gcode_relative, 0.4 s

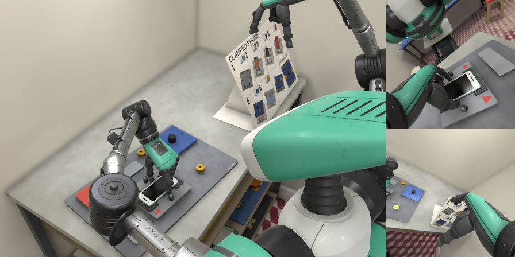R 453 -270 410, 0 0 -100, 100 0 0, 96, tips 15 -12 123, 23 106 124, 6 106 125, -10 40 66, -21 39 59. L 509 78 41, -2 10 -100, 99 16 0, 36, tips 15 -11 124, 15 -80 126, 6 -45 63, -10 -42 56, -22 -42 51. Base. Camera -58 425 795, 59 -49 -64, -65 -76 -1

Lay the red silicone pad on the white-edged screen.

T2 G91 G1 X0.0 Y1.2 Z21.1 A-2.2 B-0.4 C0.8 S40.5
T2 M100 (thumb) -0.2 1.2 0.0
T2 M100 (index) 0.0 -3.1 0.1
T2 M100 (middle) 0.0 0.3 4.3
T2 M100 (ring) 0.2 1.2 3.1
T2 M100 (little) -0.6 0.5 2.3
